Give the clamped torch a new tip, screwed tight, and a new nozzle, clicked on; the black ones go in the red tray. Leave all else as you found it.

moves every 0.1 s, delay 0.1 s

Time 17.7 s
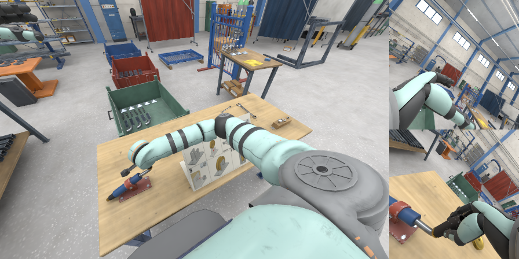C546 R447630325501600500452500588014t513526604i522555606m503550605e528581331 L431508318576505565562523425080t513510603i518411604m503411605e376566237 E471546

R499487499
R500489499
R500490499
R499491499
R500493499
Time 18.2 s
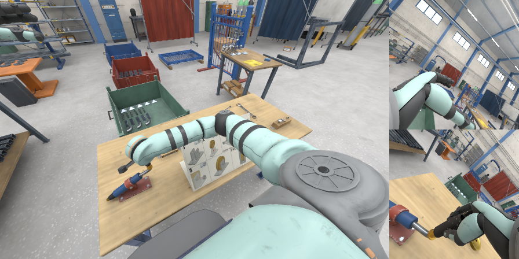C546 R446625326500600500452500588014t514526604i523555606m503550604e528578332 L431508319576505565562523425080t513510603i518411604m503411605e376566237 E471546

Ri493469484
hold
hold
Rt505538478i494471486m501483490
Rt504532484i494474488m502487492e501514494
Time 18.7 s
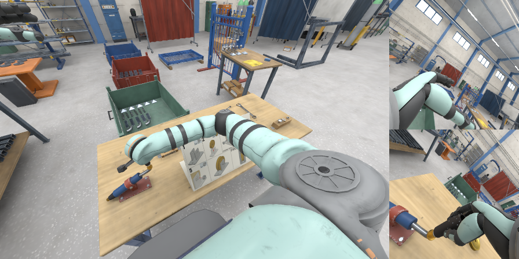C546 R446624326500600500452500588014t514526604i522555606m503550604e527578332 L431508319576505565562523425080t513510603i518411604m503411605e376566237 E471546

R499498498t503528487i495477490m501490494e503532485
Rt503526489i496479491m499493496e502539479
Rt503524491i496480492m500494498e501539476
R500497498t503521492i497481493m500495498e500530479
R501493498t503520493i497482494e498513490
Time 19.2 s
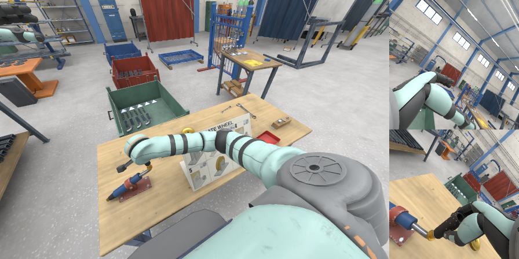C546 R446624326500600500452500588015t512524604i521555606m505550604e528593324 L431509318576505565562523425080t513510603i518411604m503411605e376566237 E471546

R501489499m500496498
R501488499t503519494i496482493
R501483499t503517495i496483494m501497499
R501475499t503513496i497486495m501499499e494488507
R502467499t503515496e492483509
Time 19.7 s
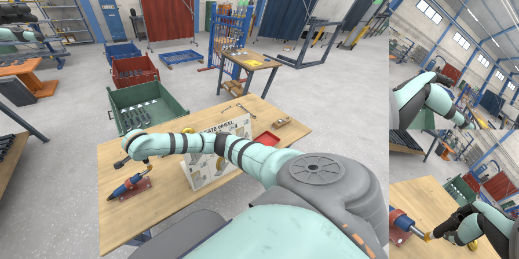C546 R446617326500600500452500588016t512523604i520555606m505550604e527595322 L431508319576505565562523425080t513510603i518411604m503411605e376566237 E471546

R502460500500501500500t503517495i498485495m500498499e490482508
R506461500500502501500t503519494m500497499e493482508
R513468502501504502500t503520494i497484495e503478514
R523474505502508503500e515468522
R534477507502512504500t503519494i497484494e525467523
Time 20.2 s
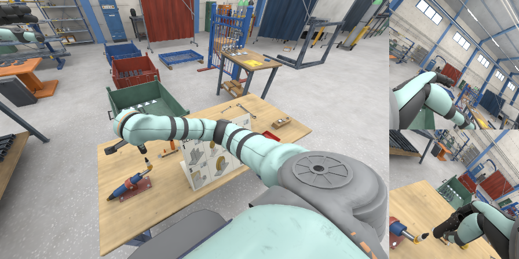C546 R450599327498600501456498590016t513524604i520555606m506551605e525585328 L431509319576505565562523425080t513510603i518411604m503411605e376566238 E471546

R542480510502514505500e533470520
R547484515503515505500e540474516
R548488519503515505500e545480511
R547491522502515505500e547487505
R547494525502514505500e548495499
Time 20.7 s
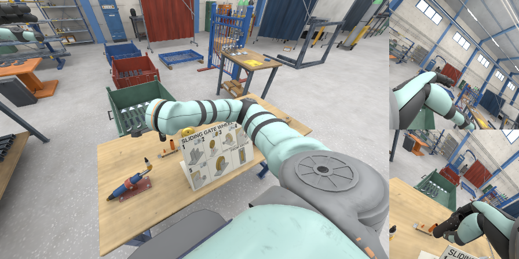C546 R472590335488599509482489598016t513524604i520555606m506551605e544570338 L431508318576505565562523425080t513510603i518411604m503411605e376566237 E471546

R546496527503514505500e548502494
R545499527503514504500e546506490
R545499528503513504500
R544499528503513505500
R544499528503513505500
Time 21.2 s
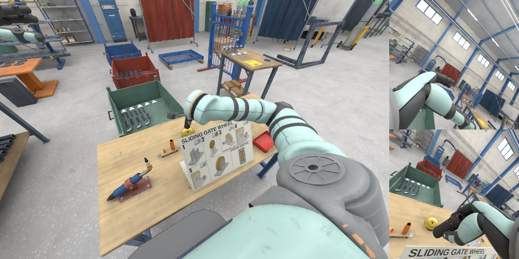C546 R497589351482597517509484598016t513524604i520555606m506551605e571571334 L431509319576505565562523425080t513510603i518411604m503411605e376566237 E471546

R545499527503513504500e540501480
R545499524503513504500e539500478
R546499522503513505500
R548498519503513505500
R549499514503514505500
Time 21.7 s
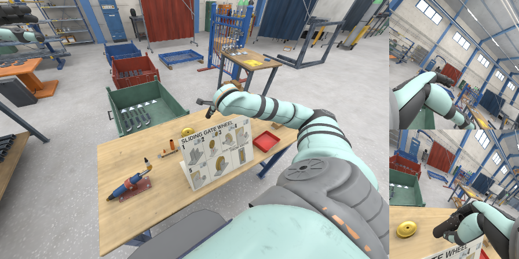C546 R522589365477594526534482592016t513524604i520555606m506551605e594569322 L431509319576505565562523425080t513510603i518411604m503411605e375566237 E471546

R550499510503514505500
R551499507503514505500
R551498503503514505500e527476467
R550499498503513504500e524488465
R550499494502513504500e520506464
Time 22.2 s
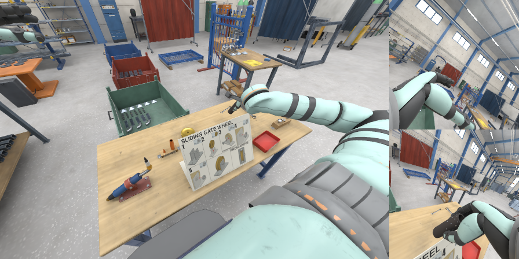C546 R550589371476590537558483579016t513524604i520555606m506551605e612556304 L431508319576505565562523425080t513510603i518411604m503411605e375566238 E471546

R551499492502514505500e517522462
R552500491503514505500e514528460
R553499490503514504500
R553501490503514504500
R551505490503514505500
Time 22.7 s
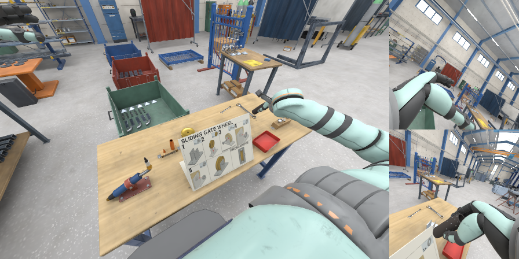C546 R578589368478585547578486562016t513524604i520555606m506551605e622566283 L431509319576505565562523425080t513510603i518411604m503411605e375566238 E471546

R549510491502514505500
R547518493502514504500
R542526495502513504500e496520477
R537534497502511504500e494520481
R531540499502510504500e492522486
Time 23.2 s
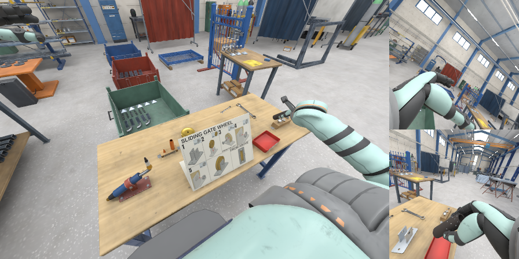C546 R605599366483581556591491540016t513524604i520555606m506551605e622578266 L431509319576505565562523425080t513510603i518411604m503411605e375566238 E471546

R525544500502509504500e490523491
R520547501501508503500e489524495
R517549502501508503500e487524499
R516549503501507503500e486524501
R515548502501507503500e486522503
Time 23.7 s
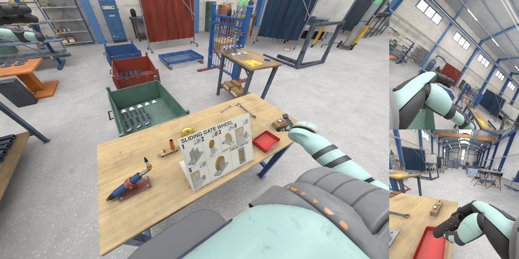C546 R619624367488578561597496525016t513524604i520555606m506551605e617590261 L431508319576505565562523425080t513510603i518411604m503411605e375566238 E471546

R514547502501507503500e486521505
R511541502501505503500e486519507
R507531501500504502500e489514506
R503519500500503501500
R500509499
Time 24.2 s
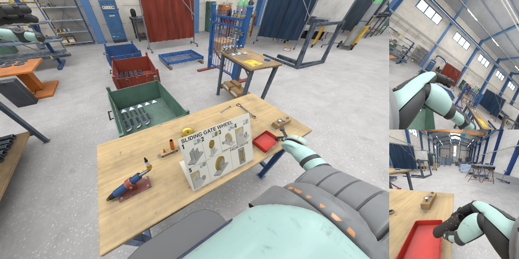C546 R626645369491577563599500515016t513524604i520555606m506551605e610599264 L431508319576505565562523425080t513510603i518411604m503411605e375566238 E471546

hold
hold
hold
hold
R499499499
hold
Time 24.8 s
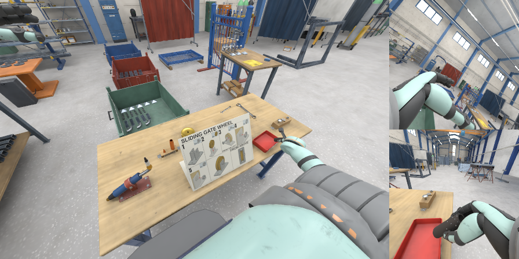C546 R627647369491577564599500515016t513524604i520555606m506551605e609601264 L431508319576505565562523425080t513510603i518411604m503411605e375566238 E471546

R497501503t503516495i498485495m500499500
R492507512t502515495i498486495
R488515521t502514496i498487496
R484521527t503513496
R483523528t503512497i498488496m500499500e481511531
